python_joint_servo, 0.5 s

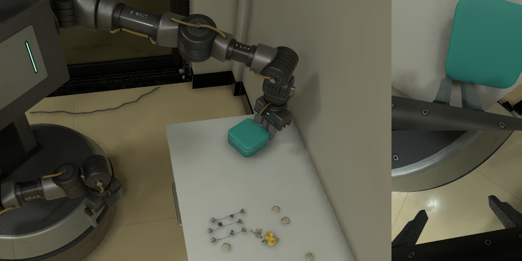R joints 5 -7 -52 90 -1 -99 53, 312 55 250, 0 0 -100, 0 100 0, 110. L joints 84 26 -103 17 -80 13 156, 641 482 449, 0 0 -100, -96 29 0, 17. Torso joints 326. Camera 974 -407 1489, -38 55 -75, 82 58 1
right.servo_j([0.089, -0.120, -0.905, 1.574, -0.018, -1.723, 0.928])
right.gripper.move(0.110)
left.servo_j([1.461, 0.451, -1.791, 0.300, -1.392, 0.224, 2.731])
left.gripper.move(0.017)
torso.move(0.326)

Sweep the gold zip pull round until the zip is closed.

left.servo_j([1.633, 0.593, -1.870, 0.654, -1.447, 0.239, 2.683])
left.gripper.move(0.035)
